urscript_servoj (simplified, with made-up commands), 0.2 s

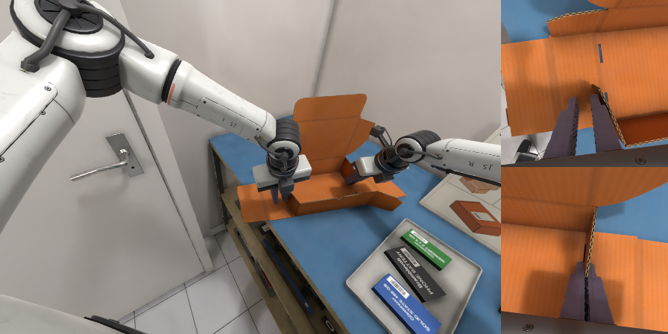R joints 96 30 -118 68 -82 43 13, 676 -191 869, 42 19 -89, 41 -91 0, 2. L joints 114 11 -127 95 -83 53 108, 507 36 896, 26 -3 -96, 45 -88 15, 18. Torso joints 356. Base. Camera 147 24 1332, 72 21 -66, 28 -96 0
right: servoj([1.6741, 0.5255, -2.0568, 1.1914, -1.4284, 0.7465, 0.2344])
right: rq_move(251)
left: servoj([1.9863, 0.1853, -2.2089, 1.6647, -1.4481, 0.9226, 1.8877])
left: rq_move(219)
set_torso([0.356])
set_base([0.000, 0.000, 0.0000])

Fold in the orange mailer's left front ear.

right: servoj([1.6431, 0.5086, -2.0607, 1.1613, -1.4222, 0.7413, 0.2190])
right: rq_move(255)
left: servoj([1.9277, 0.1258, -2.1657, 1.4969, -1.3703, 0.9756, 1.7630])
set_base([0.000, 0.000, -0.0001])
